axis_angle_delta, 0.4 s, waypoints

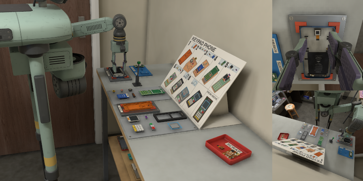R 549 257 912, 0 0 -100, -99 16 0, 40. Base. Camera 26 -1025 1420, 40 81 -42, 90 -43 3

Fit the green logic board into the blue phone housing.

position: 3.9 2.4 1.3; rotation: 0.24 -0.47 0.85 22.1
base: 0.0 0.0 0.0
